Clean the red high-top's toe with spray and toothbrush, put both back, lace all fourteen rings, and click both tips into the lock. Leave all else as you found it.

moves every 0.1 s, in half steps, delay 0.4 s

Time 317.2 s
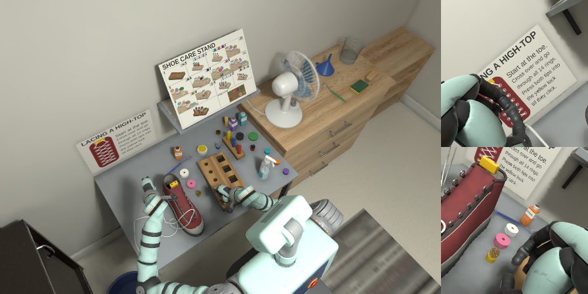C557 R508838406473596493442490581006t515526591i515553592m505536562e591849392 L436814407492591540554538425000t515467591i517458592m505462553e450818304

L462544471
L462544471
L462544473
L463548477
L464552481
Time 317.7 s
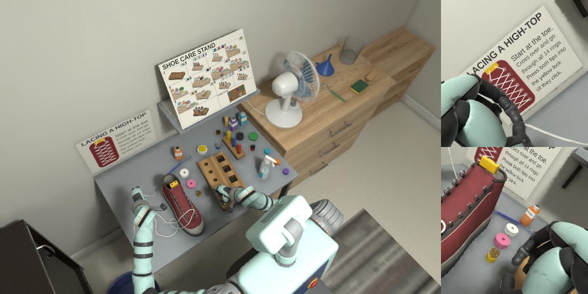C557 R509838406473596493442490581006t515526591i515553592m505536562e591849392 L425823400493591540554537425000t515467591i517458592m505462553e450821294

L463554487500500500500
L464556493
L469558498
L474558503
L480556514
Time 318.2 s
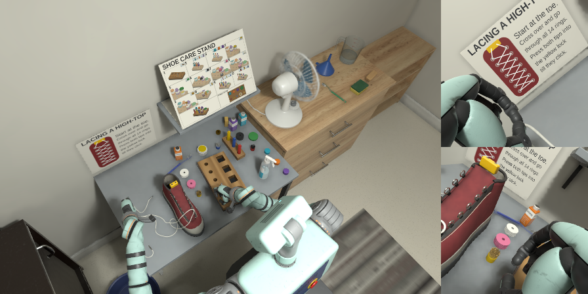C557 R508838406473596493442490581006t515526591i515553592m505536562e591849392 L414837394493591540554537424000t515467591i517458592m505462553e451823287

L486556523
L489558529500500500500
L490556531
L491554528
L494548524500500500500e516486595
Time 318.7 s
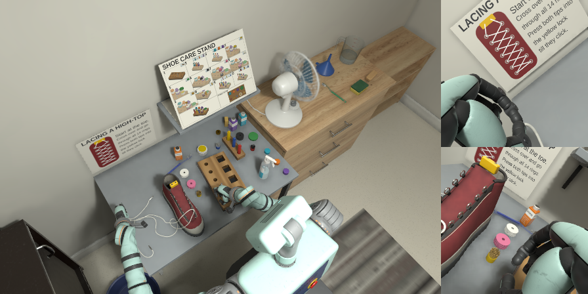C557 R508838405473596493442490581006t515526591i515553592m505536562e591849392 L404853395493591540554537424000t515467591i517458592m505462553e452825290

L502528512
hold
hold
hold
hold
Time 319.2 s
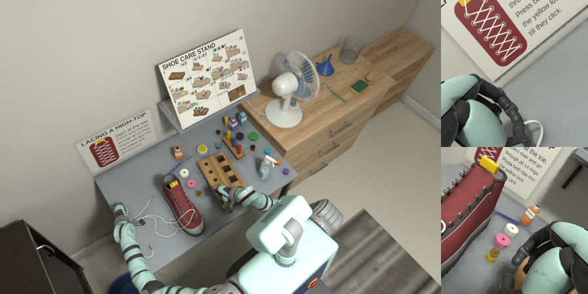C557 R508838406473596493442490581006t515526591i515553592m505536562e591849392 L399869404494591540554537424000t515467591i517458592m505462553e454825304

hold
L513492495
L513492495
hold
hold
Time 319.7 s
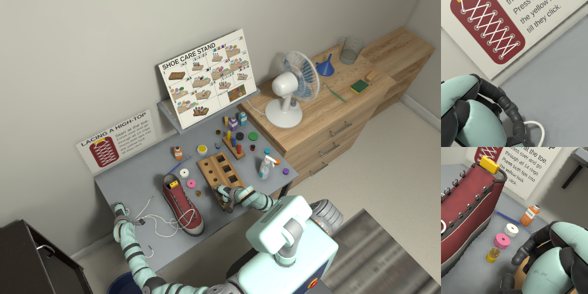C557 R509838405473596493442490581006t515526591i515553592m505536562e591849392 L398871404494591540554537424000t515467591i517458592m505462553e455825306

L518496497t500493496
L522500500t500496497i500503497m500500502
L524502499t500502499i499495499m500500505
L524500499t499506499i498490500m500502507
L522490498t500507500i498490500m500501507
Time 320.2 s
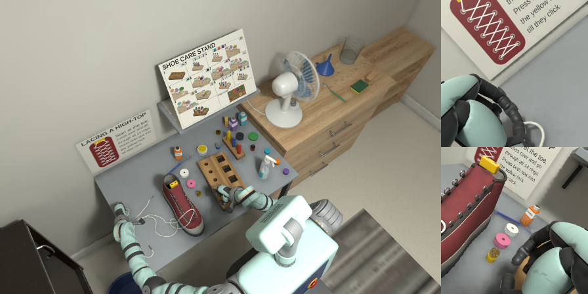C557 R508838406473596493442490581006t515526591i515553592m505536562e591849392 L398871405494591540554537424000t515467591i517458592m505462553e455825306

L520478498m500500505
L525466501497498496500t500503500
L532460506494496491500
L549468513488492482500
L565478522483488475500
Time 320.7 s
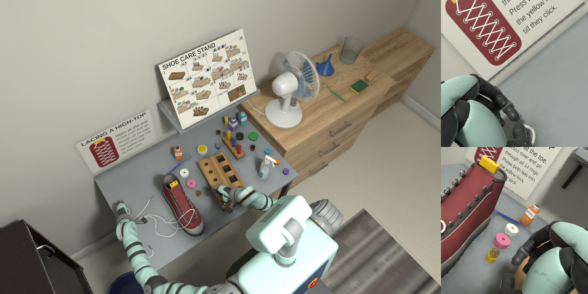C557 R508838406473596493442490581006t515526591i515553592m505536562e591849392 L400871406494591540554537424002t515471590i515450591m505464559e456826307

L568488525482488471500e512474571
L563498522482488473500
L559516519483490475500
L550530515486492478500
L532520506491494487500
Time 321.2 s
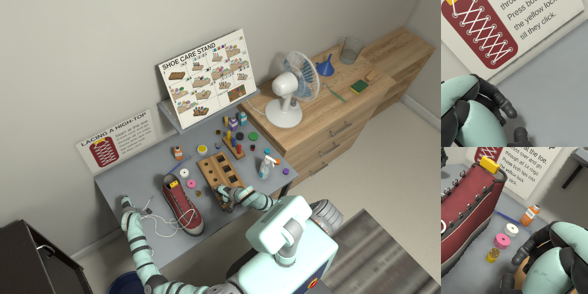C557 R508838405473596493442490581006t515526591i515553592m505536562e591849392 L409864410503595532562523425007t515474590i515447591m505463562e456826309

L516504499
hold
hold
hold
L505498495
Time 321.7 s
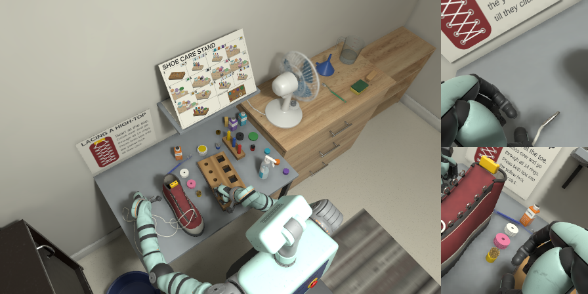C557 R509838406473596493442490581006t515526591i515553592m505536562e591849392 L423868416521596521571500430007t515474590i515447591m505463562e460825318

L508502500500502500500
L516508509502504500500
L523510516502506502500
L526510517502506502500
L523508512502506500500
L517506503
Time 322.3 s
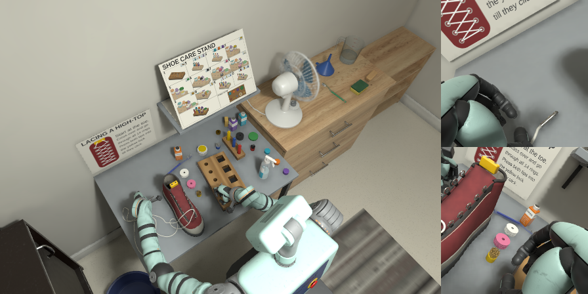C557 R509838406473596493442490581006t515526591i515553592m505536562e591849392 L423869416521596520571499430007t515474590i515447591m505463562e460824318

L512504498
L511504496
L514500497
hold
hold
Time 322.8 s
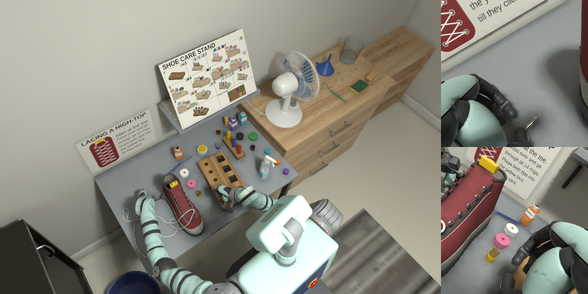C557 R509838406473596493442490581006t515526591i515553592m505536562e591849392 L426873420522596520568500427007t515474590i515447591m505463562e463824323

Lt500500501
Li500501501
Lt500496501i501504501
hold
Li501505500
Lt500497500i500505500
Li500505500
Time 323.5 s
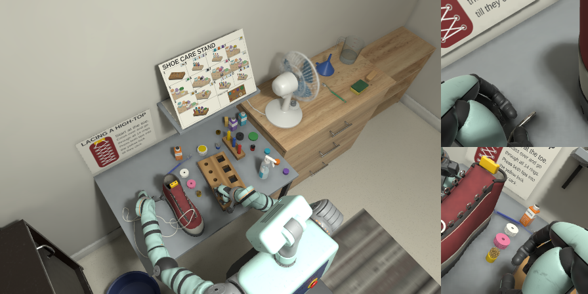C557 R509838406473596493442490581006t515526591i515553592m505536562e591849392 L426875420522596520568500427007t515474590i515447591m505463562e463824323

Lt499497500i500505500
Lt499497500
Lt500501500i500501500
Lt500499499i500502498
Lt501498498i501504497m500500497
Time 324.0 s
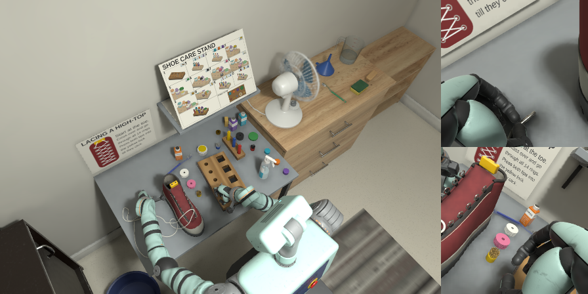C557 R509838406473596493442490581006t515526591i515553592m505536562e591849392 L426875420522596520568500427000t515470590i516454592m505463562e463824323

Li501503498
Lt500496499i500503499
Lt500497499m500500497
Lt500498500i500502500
Lt500498499
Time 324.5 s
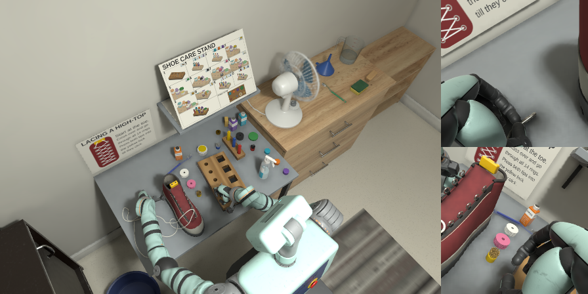C557 R509838406473596493442490581006t515526591i515553592m505536562e591849392 L426875420522596520568500427000t515469590i516456591m505463561e463824323

L512482498i500503499m500500499
L511470496t500497498m500500499
L511460496t500497499
L511458496
L512464498500500502500
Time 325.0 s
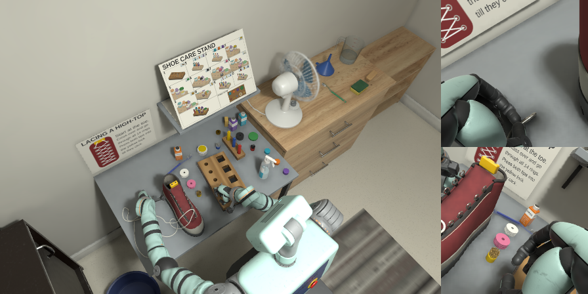C557 R509838406473596493442490581006t515526591i515553592m505536562e591849392 L426875420522596520568500427000t515469590i516456592m506463557e463824323

Lm500500501
L510490498502502500500
hold
hold
L515468473507504497500
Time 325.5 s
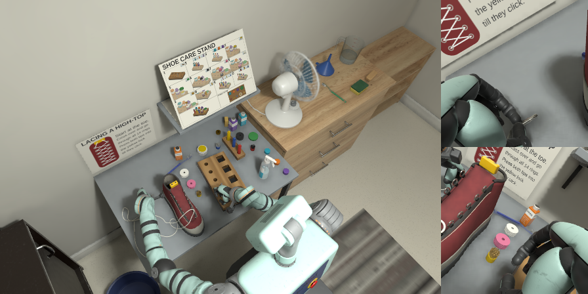C557 R509838406473596493442490581006t515526591i515553592m505536562e591849392 L426868420521596520569500427000t515469590i516456592m506463556e461824322

L523440449515510495500
R496500491505500503500 L525436442519512494500
R486500489512498508500 L526448444517510493500
R471500487519498515500e504478544 L527462448513510493500
R458500484526496519500 L529476452511508496500i501503498m500500499e494504467
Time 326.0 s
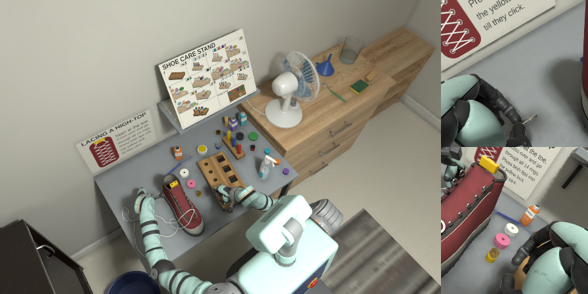C557 R509838406473596493442490581006t515526591i515553592m505536562e591849392 L427865418522595522568501426000t515469590i516456592m506463557e460825318

R454500483530496521500 L529480452511508496500t501496498i501504498
R453500481531496523500 L531480449511508494500m500500498
R453502481531494523500 L531478449511508494500
R455502480531494523500 L531478451511508496500
R456502482531494523500e476474531 L531480451511508496500m500500499
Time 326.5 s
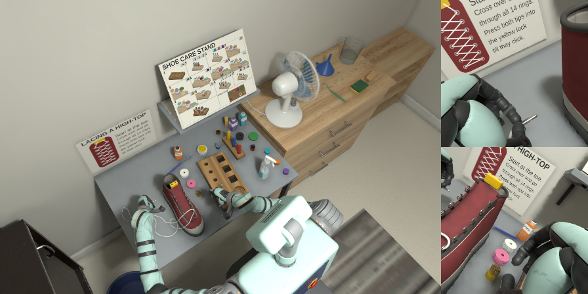C557 R502838404464593505443473577006t515526591i515553592m505536562e592847397 L434852405528590533561510422000t515469590i516456592m506463557e457830298

R454504483530496521500e469472528 L532482453511508494500
R452512485524496518500 L539490462511508494500
R451522487517496515500 L550502474511506496500
R451536489510498508500 L566518491511506496500
R454546495 L574530506509506496500
